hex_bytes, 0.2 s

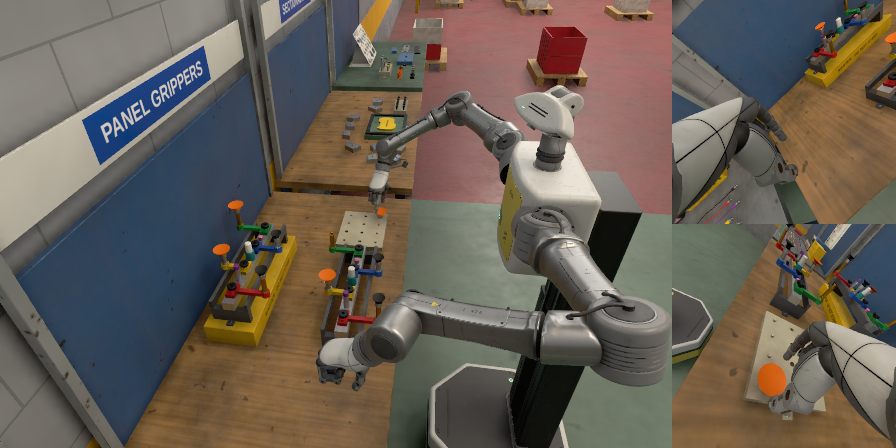R 137 1051 1587, 0 100 0, -46 0 -89, 43, tips 12 11 134, 16 92 136, 7 47 80, -11 43 71. L -26 800 557, 0 100 0, 92 0 -38, 26, tips 14 -21 134, 16 -80 136, 7 -47 80, -11 -44 71. Base. Camera 1134, -3 58 81, 100 5 0

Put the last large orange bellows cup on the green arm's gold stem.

80C80587F800800800963800800800800800800800800800800800800800800800800800800BF1800800800800800800800800800800800800800800800
